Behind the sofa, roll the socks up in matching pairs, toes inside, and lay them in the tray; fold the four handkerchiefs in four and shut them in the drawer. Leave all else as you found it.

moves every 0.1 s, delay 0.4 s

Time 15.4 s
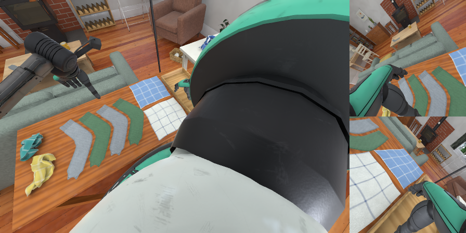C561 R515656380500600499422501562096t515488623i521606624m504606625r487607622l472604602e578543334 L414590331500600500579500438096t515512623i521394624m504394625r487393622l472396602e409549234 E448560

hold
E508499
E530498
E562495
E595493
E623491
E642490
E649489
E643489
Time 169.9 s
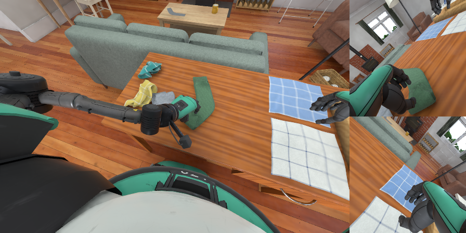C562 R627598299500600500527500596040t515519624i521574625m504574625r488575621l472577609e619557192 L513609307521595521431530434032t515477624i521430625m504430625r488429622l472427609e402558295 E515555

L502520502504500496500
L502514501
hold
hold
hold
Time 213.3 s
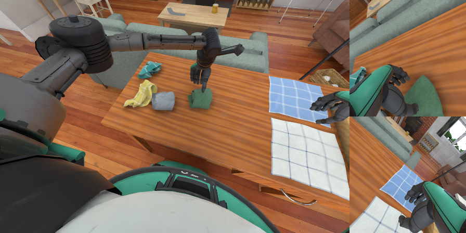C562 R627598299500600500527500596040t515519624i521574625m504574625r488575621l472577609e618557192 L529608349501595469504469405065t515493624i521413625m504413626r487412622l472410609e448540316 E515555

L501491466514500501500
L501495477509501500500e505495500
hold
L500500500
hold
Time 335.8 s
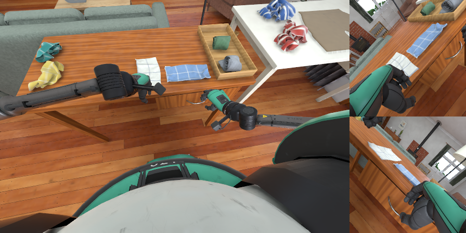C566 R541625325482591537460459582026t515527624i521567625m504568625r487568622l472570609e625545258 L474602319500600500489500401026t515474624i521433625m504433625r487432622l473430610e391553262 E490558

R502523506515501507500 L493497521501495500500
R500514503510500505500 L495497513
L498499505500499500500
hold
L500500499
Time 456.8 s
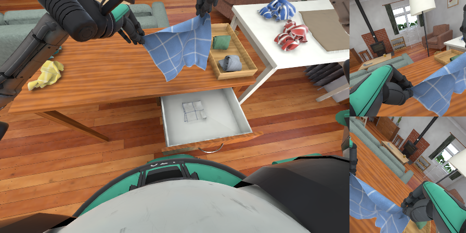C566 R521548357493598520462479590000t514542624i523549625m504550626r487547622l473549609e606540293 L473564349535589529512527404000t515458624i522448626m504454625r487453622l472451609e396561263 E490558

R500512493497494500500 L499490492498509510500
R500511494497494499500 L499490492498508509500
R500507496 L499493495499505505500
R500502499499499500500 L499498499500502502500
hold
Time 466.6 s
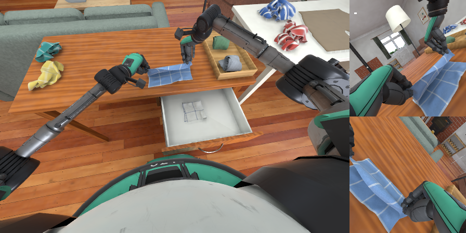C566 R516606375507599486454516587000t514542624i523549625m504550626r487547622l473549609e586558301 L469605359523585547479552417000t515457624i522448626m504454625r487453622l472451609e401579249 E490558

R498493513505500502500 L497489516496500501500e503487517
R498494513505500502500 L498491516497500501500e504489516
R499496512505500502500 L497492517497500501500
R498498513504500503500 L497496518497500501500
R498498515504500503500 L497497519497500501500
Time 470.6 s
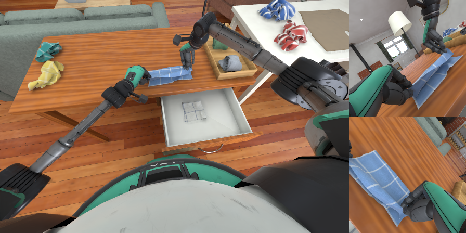C566 R517613371512597477455526585000t514542624i523549625m504550626r487547622l473549609e584559302 L469615354525580554479559422000t515457624i523448626m504454625r487453622l472451609e405587238 E490558

R499489509504502502500 L499483511496500501500
R499489510504502502500 L499484511496500501500
R499489510505502502500 L498484511496500501500
R498490510505502502500 L498485511496500501500
R498492510504502502500 L498486512496500501500
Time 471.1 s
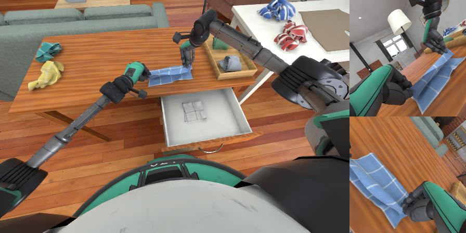C566 R517611372511597479456524586000t514542624i523549625m504550626r487547622l473549609e584559302 L469613356525582552479557421000t515457624i523448626m504454625r487453622l472451609e404585241 E490558

R498492510504502502500 L498486513496500501500
R499492510505501502500 L498486514496500502500
R499491510505500502500 L498486515496500502500
R498492511505500502500 L497486515496500501500
R498493512506500503500 L497488515496500501500
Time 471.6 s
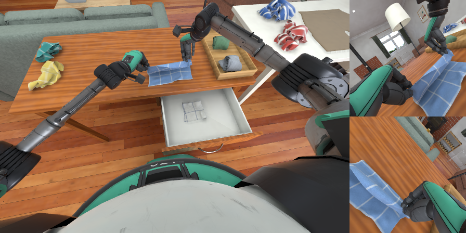C566 R516606379506599487458514590000t514542624i523549625m504550626r487547622l473549609e584558302 L468604362523586546478550416000t515457624i523448626m504453625r487453622l472451609e401579251 E490558

R498495512506500503500 L497490516496500501500
R498497512505500502500 L498493517496500501500
R498499513504500502500 L497497518496500501500
R498500515504500502500 L497499519497500501500
R498501517504500502500e493497504 L496500520498500501500
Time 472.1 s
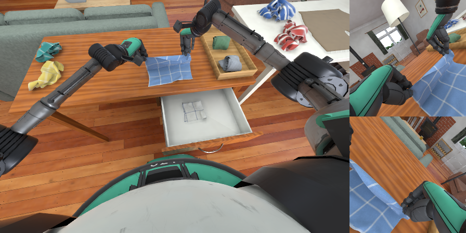C566 R515602385501600497459504591000t514542624i523549625m504550626r487547622l473549609e583557303 L467598370521590539477543413000t515457624i523448626m504453625r487453622l472451609e402572260 E490558

R497502517504500501500 L497501519497500501500
R497504515504500501500 L497503517497500501500
R498506512504500502500 L497505515498500501500e508492512
R499509508502500501500 L498508510
R500510504500501499500 L499509503
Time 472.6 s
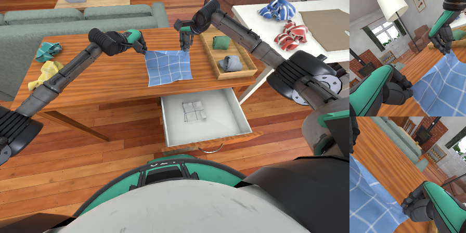C566 R513602393498600504458496591000t514542624i523549625m504550626r487547622l473549609e580557304 L465597380520592533477537410000t515457624i523448626m504453625r487453622l472451609e406567269 E490558

R500506495497501498500 L501507492501499499500
R501502487495500498500 L502503484503499499500
R503500484493500497500 L503501480503500499500
R503500485492500497500 L504502479503500499500
R502502487492500496500 L503505481504500499500
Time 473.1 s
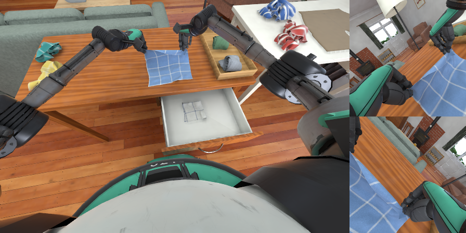C566 R512606398498600506459493591000t514542624i523549625m504550626r487547622l473549609e576558305 L464601385519593530476534409000t515457624i523448626m504453625r487453622l472451609e410565273 E490558

R502504488491500496500 L503507482504500499500
R501505488491500496500 L502508483503500499500
R501505488491500496500 L503509483503500499500
R502506488491500496500 L502509483504500499500
R502506489491500496500 L503509483505500499500
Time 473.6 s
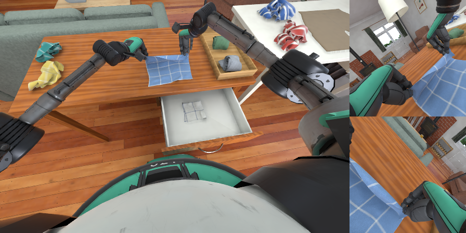C566 R514607390504600493459508591000t514542624i523549625m504550626r487547622l473549609e577557305 L466603375520591537477541411000t515457624i523448626m504453625r487453622l472451609e405570265 E490558

R502506490491500496500 L503511485505501499500
R501506490491500496500 L502512486505500499500
R502506490491500496500 L502513486505500498500
R501507490491500496500 L502513485505500498500
R501507490490500496500 L502513485505500499500
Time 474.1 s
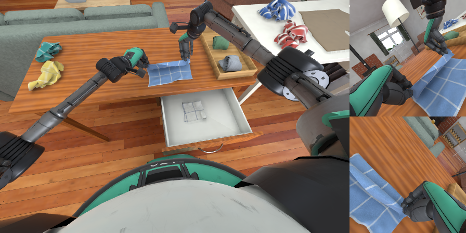C566 R515611383511597477460525588000t514542624i523549625m504550626r487547622l473549609e574556306 L467607367522587543478548415000t515457624i523448626m504453625r487453622l472451609e403577256 E490558

R501508490490500495500 L503512486505500499500
R502508491491500495500 L502512486505500498500
R501508492492500496500 L502512487504500498500
R501504495494500498500 L502508492503500499500
L501502497
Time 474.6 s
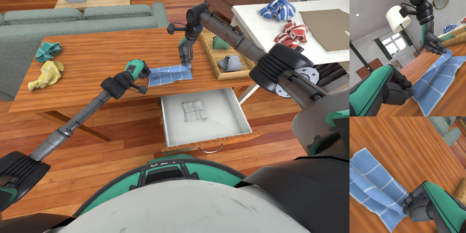C566 R516614378517591462463541583000t514542624i523549625m504550626r487547622l473549609e568556308 L468613360524583550479555419000t515457624i523448626m504453625r487453622l472451609e405584245 E490558

hold
hold
hold
R500500499
hold
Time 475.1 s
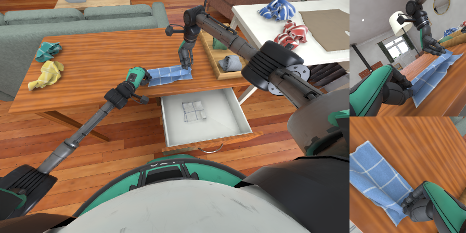C566 R517616374522585451465553577000t514542624i523549625m504550626r487547622l473549609e562555309 L469618355525579555480560423000t515457624i523448626m504453625r487453622l472451609e408590238 E490558

hold
R500501502503500501500 L500502500
R499501504505500502500 L500503500
R499501505506500502500 L500503499501500500500
R500501505506500502500 L499503499
R500502504506499502500 L499504499
R500502504506500502500 L499503500501500500500
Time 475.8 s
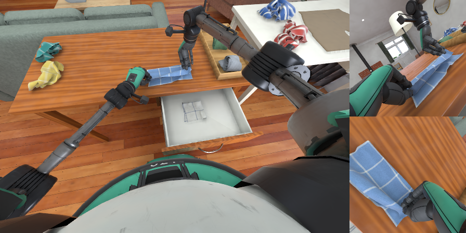C566 R516617374521586453465552578000t514542624i523549625m504550626r487547622l473549609e563555309 L469618355525579555480560423000t515457624i523448626m504453625r487453622l472451609e408590238 E490558

R500502503 L500502500
R500501501501500501500
hold
hold
R501499499501500501500 L499499499499500500500t502483493m501505497
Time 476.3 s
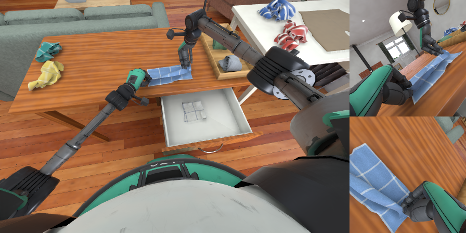C566 R516618377518591462463542583000t514542624i523549625m504550626r487547622l473549609e567557307 L469620355526579556480561423000t515457624i523448626m504453625r487453622l472451609e410591236 E490558

R501498498503500501500t503509496i497495498m500499498r500505500l498505501e510499499 L499498499498500501500t501490496i498507497m501499499r500496501l499495501
R502498498503500501500t502495499i498508500m500511500r500512500l498511501 L499498499498500501500t501504499i499495499m500490499r499487501l499488501
R502498498503500501500t501484501i499516501m500515500r499520500l499517500 L500498498497500501500t500514501i499488499m500483500r500486501l501486500
R501499498503500502500t502482501i499517500m501513499r500517501l500515500 L500498497t500517501i499489499m500483501r501490500l501487500
R500498498503500502500i499514500m500510500r500511500 L499497497498501500500i499490499m500489500r501492499
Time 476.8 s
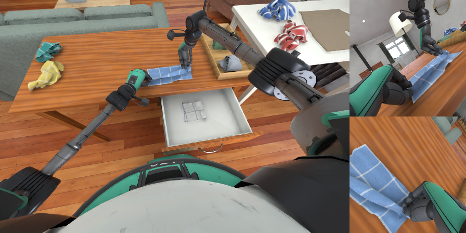C566 R516618377516592464462540584000t514542624i523549625m504550626r487547622l473549609e568558307 L469620355525579556480561423000t515457624i523448626m504453625r487453622l472451609e410591236 E490558

R500497498503500502500t500495500i499506500l501507500 L499498497497501500500t500505500i500496500m500496500l500495500
R500497498503500502500i500502500m500503500 L499498497497500501500i500499500
R500498498503500501500 L500498497498500501500r500498500
R501498498503500501500 L499497496498500501500e493494502
R500497498503500501500 L499497496498500501500
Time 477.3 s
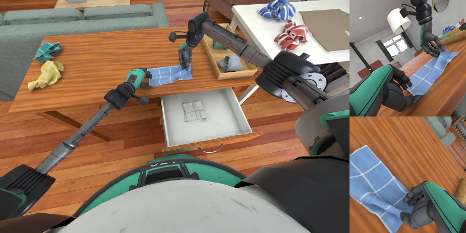C566 R516618377514594469461534586025t515526625i521567626m504566625r487568622l472567610e574558306 L469620354525581553479557421021t515471624i521436625m504435626r488438622l472435610e407589238 E490558

R501496498503500502500 L499498495498500500500
R500496498503500502500 L499498494498500500500
R500497498503500502500 L498497494497500501500
R501497498503500501500 L498497494
R501497498503500501500 L498497494498500500500
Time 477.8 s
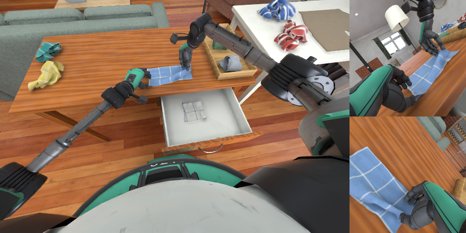C566 R516617376512596474460528587028t515525624i521568626m504568625r487569622l472571610e578559304 L468619352523584549478554419023t515472624i521434625m504434625r487434622l472433609e403586239 E490558

R500497499
L500499498
hold
hold
R498495498502495501500 L499493498497500503500
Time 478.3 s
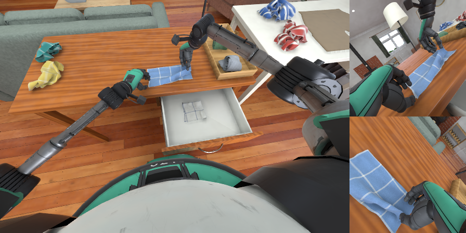C566 R516615376509598480460522589028t515525624i521568626m504569625r487569622l473571610e582560302 L467618349523586546478551417023t515472624i521435625m504434625r487434622l472433609e401584238 E490558

R496490496505490503500 L498487496494499505500
R496488495505488504500 L497484495492499506500
R496488495505488503500 L498484494492499506500
R495488495505487503500 L498484494492499506500
R496489495505487503500 L497484494492499506500
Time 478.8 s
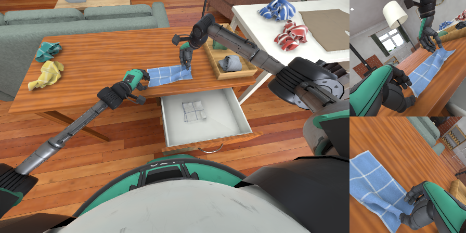C566 R516614375509598482457520588028t515525624i521568626m504569625r487569622l473571610e583560302 L467617348522587544478548415023t515472624i521435625m504434625r487434622l472433609e400583238 E490558

R496489495505488504500 L497484494492499506500
R496489495504489504500 L498485495493499505500
R498492497502493502500 L499491497495499503500
L500496499
hold
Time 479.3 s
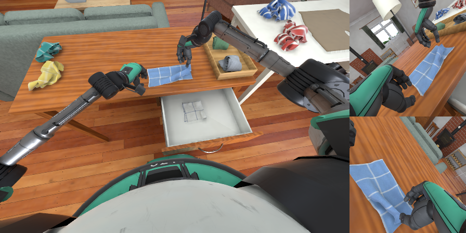C566 R514608373506600492439510579028t515525624i521568626m504569625r487569622l473571610e588559299 L465609345512594533476535410023t515472624i521435625m504434625r487434622l472433609e396577244 E490558

R500500500500500500500
R499500500500499500500t500498500i500502500m500502500r500502500l500502500 L500499499
R496500500501493501500t500497500i500503500m500503500r500503500l500503500 L497499498499500500500
R494500499501487502500 L494499496498499501500
R492500499501485502500 L492498496497499501500
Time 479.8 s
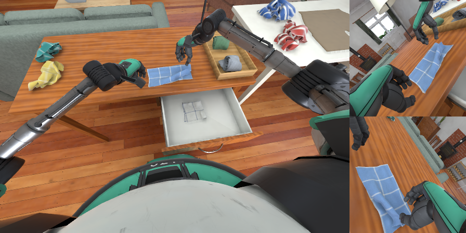C566 R513605372503600498429504570028t515525624i521568626m504569625r487569622l473571610e590559298 L464605343506597525475525406023t515472624i521435625m504434625r487434622l472433609e396575248 E490558

R491500499501484502500 L491497496497498501500
R491501499501484502500 L490497496497498500500
R492502499501484501500 L489498496497499500500
R491502498501484501500 L489498496497499501500
R491502499501485502500 L488497496497499501500
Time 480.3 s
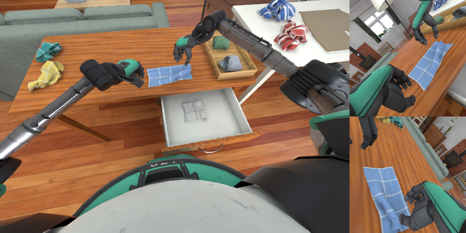C566 R510605372501600499419501559034t515522624i521571626m504571625r487572622l473574610e589559299 L462604342505597522476523406023t515472624i521435625m504434625r487434622l472433609e395574247 E490558

R491503499500485502500e488499506 L488496497497499501500e492490498
R491503499500484502500e487498507 L487496497497498501500
R490504499501484501500 L486497498497498500500
R490505498501484501500 L486497498496498500500
R490507499500484501500 L485495498496499501500
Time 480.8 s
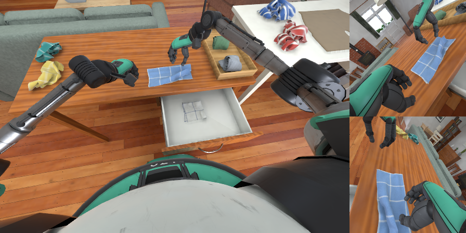C566 R506606371498600501406498535034t515522624i521571626m504571625r487572622l473574610e584560301 L457603340504598518478518404023t515472624i521435625m504434625r487434622l472433609e392571245 E490558

R490510499500485501500 L484495497497499501500
R489512499500485501500 L483496497497498501500
R490511499500485501500 L484496497497498501500
R493507499500490501500 L489497499
L496499500499500500500
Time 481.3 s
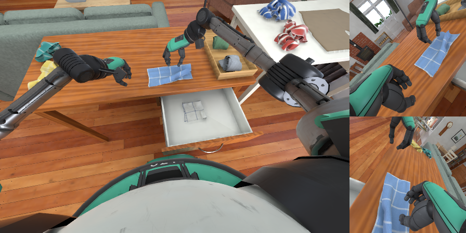C566 R501608371495600501400495506034t515522624i521571626m504571625r487572622l473574610e575560305 L450601338503599512481512403023t515472624i521435625m504434625r487434622l472433609e388567244 E490558

hold
hold
hold
hold
R500506500500501499500
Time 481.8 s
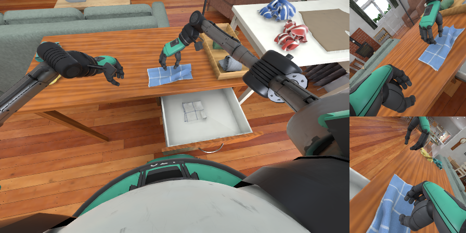C566 R496613370493600499402493483034t515522624i521571626m504571625r487572622l473574610e565560307 L443599337501600507483507402023t515472624i521435625m504434625r487434622l472433609e386564242 E490558

R500513500501501498500
R500517499501500497500
R500515500
R500509500500500499500
R500503500
hold
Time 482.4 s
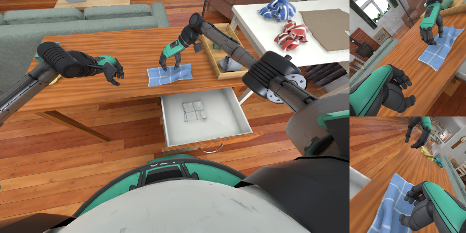C566 R496616370495600499401495484034t515522624i521571626m504571625r487572622l473574610e564560307 L443599337501600507483507402023t515472624i521435625m504434625r487434622l472433609e386564242 E490558

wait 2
R500501500
R500502500
R500503500
R500504500
R500504500
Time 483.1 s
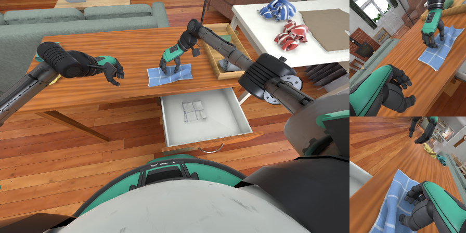C566 R496620370497600500401497484034t515522624i521571626m504571625r487572622l473574610e563561306 L443599337501600507483507402023t515472624i521435625m504434625r487434622l472433609e386564242 E490558

R500504500
hold
hold
hold
Rt500506500i500493500m500495500r500494500l500496500
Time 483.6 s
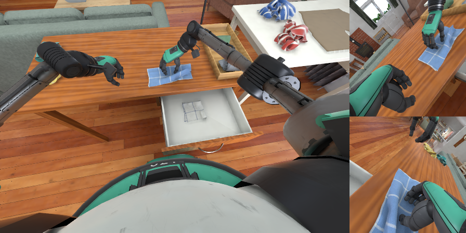C566 R496622370497600500401497484034t515522624i521571626m504571625r487572622l473574610e562562306 L443599337501600507483507402023t515472624i521435625m504434625r487434622l472433609e386564243 E490558

hold
Ri500493500m500495500r500494500l500496500
Rt500505500i500493500m500495500r500494500l500495500
R500504499t500505500i500493500m500495500r500494500l500495500
Ri500493499m500495500r500494500l500494500
Rt500505500i500492499m500495500r500494500l500494499
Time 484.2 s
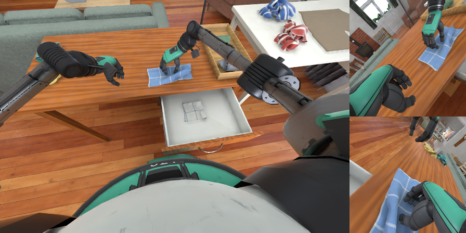C566 R496622370497600500401497484028t515524624i521567626m504568625r487568622l473571610e561561307 L443599337501600507483507402023t515472624i521435625m504434625r487434622l472433609e386564243 E490558

Rt500506500i500493500m500495500r500494500l500494499
Rt501506500i500495500m500495500r500494499l500494500
Rt501507500i500494500m500494500r500494499
Rt501507500i500494499m500494500r500494500l500495500
Rt501508500i500495499m500494500r500495500l500494500
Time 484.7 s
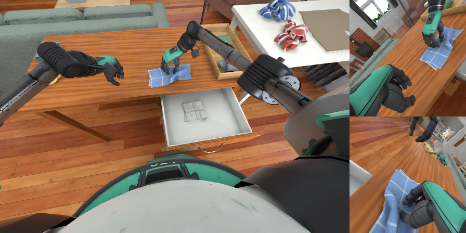C566 R496622370497600500401497484016t514528625i521557625m504561625r487559622l473564610e562562307 L443599337501600507483507402023t515472624i521435625m504434625r487434622l472433609e386564243 E490558

Rt501503499m500494499r500495500l500494500
Rm500494499l500495500
R501504500t501511497i499496498m500498499l500495500
Rt502522493i498491496m500497498
Rt504531488i498486494m500495497
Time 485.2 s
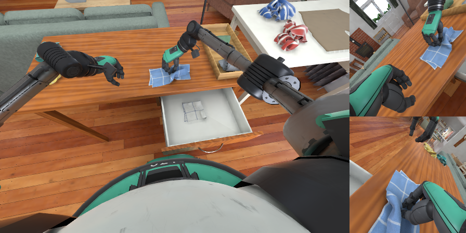C566 R496621370497600500401497484002t514534626i521549625m504553626r487550622l472555609e562561307 L443599337501600507483507402023t515472624i521435625m504434625r487434622l472433609e386564243 E490558

Rt505532486i498483492m501494496
R500503499
R500503499t505522489m501495497
hold
R501504500
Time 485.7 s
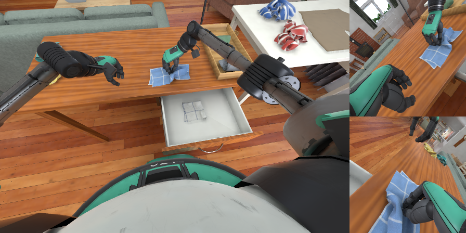C566 R496622370497600500401497484000t513543623i520548625m504549624r487547622l472549610e562562306 L443599337501600507483507402023t515472624i521435625m504434625r487434622l472433609e386564243 E490558

hold
hold
hold
hold
hold
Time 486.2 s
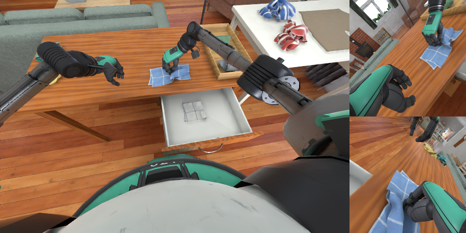C566 R496622370497600500401497484000t513547622i522546624m504550624r487547622l472548609e562562306 L443599337501600507483507402023t515472624i521435625m504434625r487434622l472433609e386564243 E490558

hold
hold
hold
R501505500
hold
R501504500
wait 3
R500498500t505519491i498487494
R501496499500500499500t505517492i498488494m500495497
R501493500500500499500t505516493i498488495
R501491499t506515493m501494497
R500488499500500499500t506515494 L500499499
R500489500t505514494i498489495
R500490500t504513494
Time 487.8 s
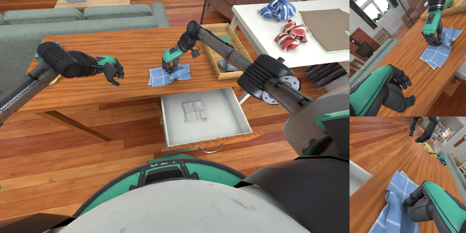C566 R496621370497600500401497484000t512547622i520548625m504551625r487547622l472548609e562562306 L443599337501600507483507402023t515472624i521435625m504434625r487434622l472433609e386564242 E490558

R500491500i496491496
R500494499i495493497
Rt503512495
Ri497494497r500504500l500504500
R500500500t504512495m500494497
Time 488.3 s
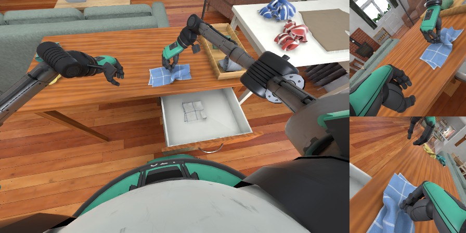C566 R496616370499600500401499484000t514548622i525545624m505551625r487547622l472548609e564560307 L443599337501600507483507402023t515472624i521435625m504434625r487434622l472433609e386564242 E490558

Rt504511495i498494497
Rt503502499i500499500m499497499l500502500
Rt502496501i501503501m499499500
Ri502504502
Rt502496500
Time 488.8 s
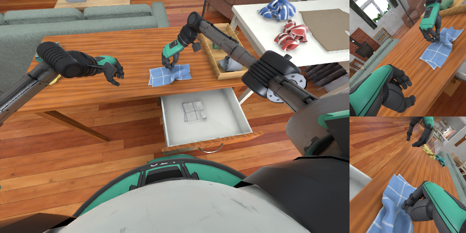C566 R496615370499600500401499484000t512548622i521546624m504552625r487549621l473551609e564560307 L443599337501600507483507402023t515472624i521435625m504434625r487434622l472433609e386564242 E490558

Rt501497500m501500500
Ri501502501
R501500502
R503500504500501500500
R503499505m499500500
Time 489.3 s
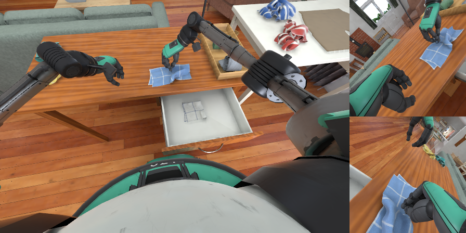C566 R496615370499600500401499484000t512546622i522547625m503552626r487551622l473553609e564560307 L443599337501600507483507402023t515472624i521435625m504434625r487434622l472433609e386564242 E490558

R503499505
R503500505
R503500505500501500500m500499500
R503500505
R504500504m501499499
